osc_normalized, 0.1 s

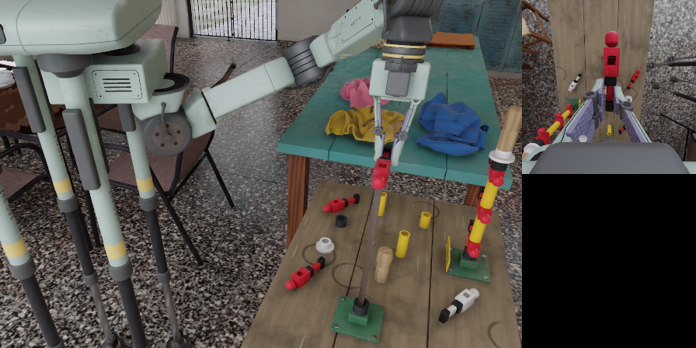R 664 -262 360, -6 -19 -98, -95 33 0, 13. Base. Camera 463 -884 697, -2 85 -52, 100 1 -2

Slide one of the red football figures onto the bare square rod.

[-0.001, -0.001, -0.083, 0.000, 0.000, 0.000, 1.00, 0.000, 0.000, 0.000]
